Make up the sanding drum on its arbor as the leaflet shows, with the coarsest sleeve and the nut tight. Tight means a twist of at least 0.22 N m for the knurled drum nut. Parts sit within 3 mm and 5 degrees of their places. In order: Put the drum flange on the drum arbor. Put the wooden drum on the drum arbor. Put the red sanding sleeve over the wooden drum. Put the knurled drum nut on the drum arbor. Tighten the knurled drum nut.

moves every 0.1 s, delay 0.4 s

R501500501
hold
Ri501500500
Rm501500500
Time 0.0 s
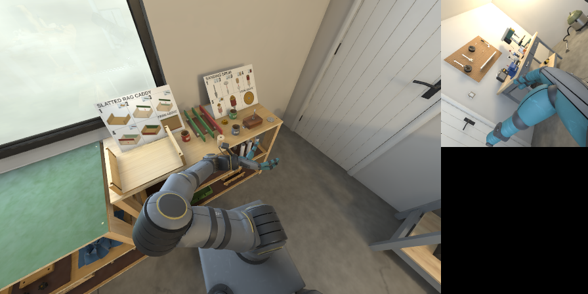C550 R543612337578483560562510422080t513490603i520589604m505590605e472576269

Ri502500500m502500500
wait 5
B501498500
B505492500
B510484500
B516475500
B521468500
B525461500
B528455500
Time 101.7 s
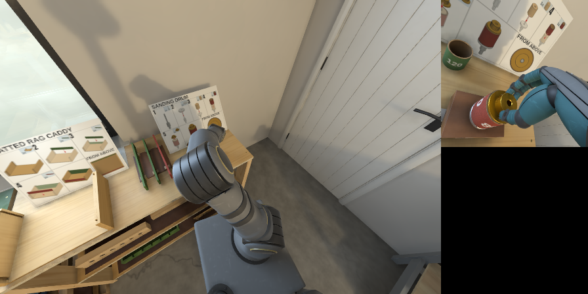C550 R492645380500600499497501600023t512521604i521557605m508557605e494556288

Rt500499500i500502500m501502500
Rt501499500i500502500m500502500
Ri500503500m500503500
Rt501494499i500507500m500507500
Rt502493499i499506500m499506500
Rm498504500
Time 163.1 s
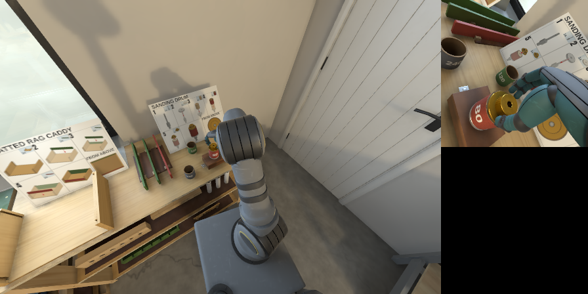C550 R491645380500600500412500547041t513512604i519566605m505565605e511554306

R501491500499501501500t500496500i500504500m500505500
R501482499498503502500t500490500i500510500m500510500
R502470498496507505500t500486500i500514500m500514500
R503464497493511508500
R504462496491515511500
R505463496489516513500
R505467495488517513500
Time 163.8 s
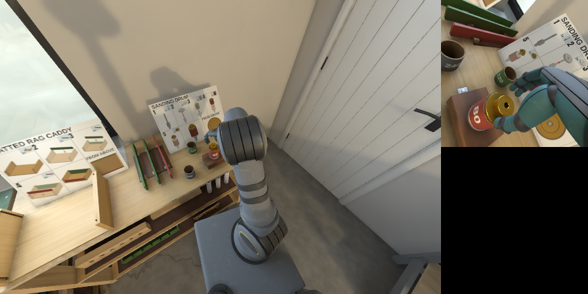C550 R491642380499600499413500549053t513506605i520573606m505573606e512553305

R505470495488517513500
R505473495488518513500
R504474495489518514500
R504477495489518514500
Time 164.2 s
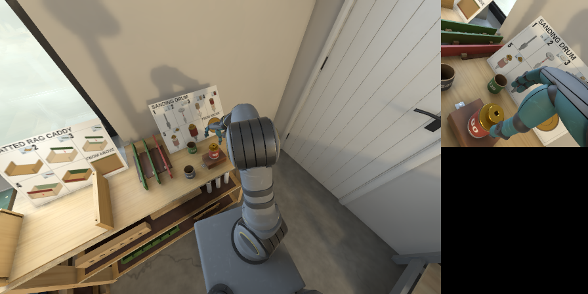C550 R492630378487599491421495562070t513498604i520580606m505580605e515550300

R505479495489518513500
R505483494488518513500
R505486494488518513500
R504491494489517513500
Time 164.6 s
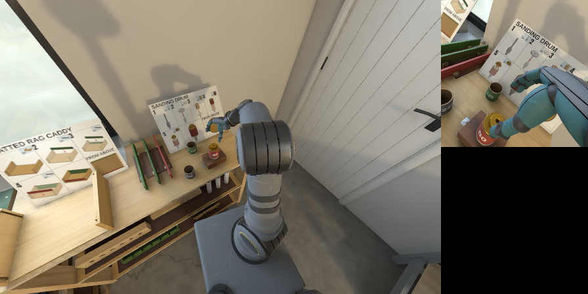C550 R493621376470594483436494576070t513498604i520581606m505580605e519548296

R504497495490515511500
R503504496493512509500
R502510498495508506500
R502509499
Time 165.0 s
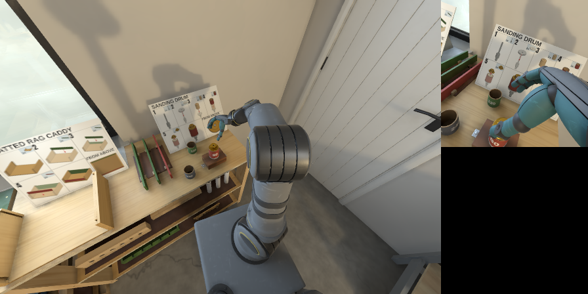C550 R493616374456587479451496587070t513498604i520581606m505580605e523546292

R501506500
hold
hold
hold
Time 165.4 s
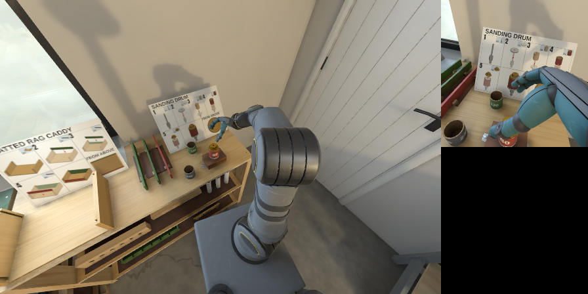C550 R494617373443579479465499594070t513498604i520581606m505580605e525546290

hold
hold
hold
hold
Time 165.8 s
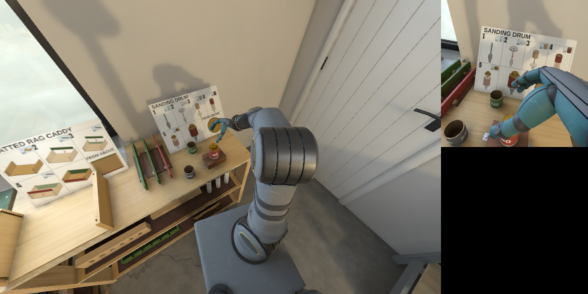C550 R494618373442579479466500594070t513498604i520581606m505580605e525546290

hold
hold
hold
hold
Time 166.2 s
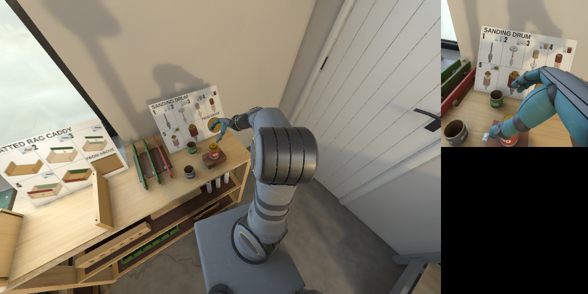C550 R494618373442579479466500594070t513498604i520581606m505580605e525546290

hold
hold
hold
hold
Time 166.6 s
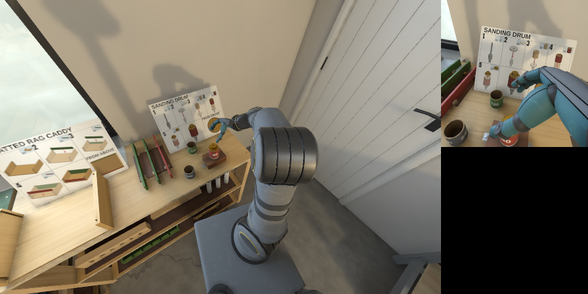C550 R494618373442579479466500594070t513498604i520581606m505580605e525546290

done
